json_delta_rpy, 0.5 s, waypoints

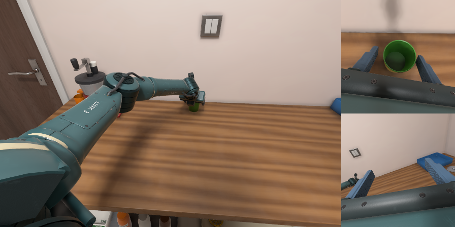R 368 -262 478, 97 24 -7, 24 -97 1, 110. L 757 351 46, 68 19 -71, 27 -96 0, 82. Base. Head 34 34. Camera 102 50 459, 68 47 -57, 57 -82 0

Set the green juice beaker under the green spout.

{"right": {"position": {"x": -0.2, "y": -0.1, "z": 0.0}}, "left": {"position": {"x": -0.3, "y": -0.2, "z": 0.3}, "rotation": {"roll": 0.1, "pitch": 0.0, "yaw": 0.0}, "grip": 0.35}, "base": {"forward": -0.1, "left": 0.1, "turn_left": 0.0}}
